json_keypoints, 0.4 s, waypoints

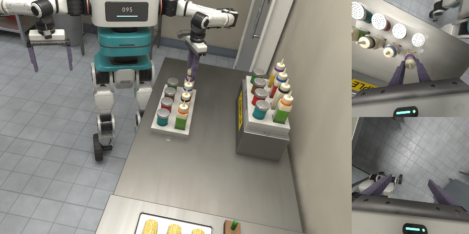R 360 -345 1057, 0 0 -100, 0 -100 0, 128. L 386 280 1019, 0 0 -100, -99 -14 0, 36. Base. Camera 1521 -191 1780, -71 26 -66, 26 96 11
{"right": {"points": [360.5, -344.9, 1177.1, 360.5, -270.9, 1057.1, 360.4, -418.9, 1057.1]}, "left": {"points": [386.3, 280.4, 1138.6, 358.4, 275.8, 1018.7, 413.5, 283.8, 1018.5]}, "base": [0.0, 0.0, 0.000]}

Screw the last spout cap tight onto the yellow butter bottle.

{"left": {"points": [384.8, 279.1, 1127.7, 362.9, 275.1, 1007.6, 408.1, 281.5, 1007.9]}}
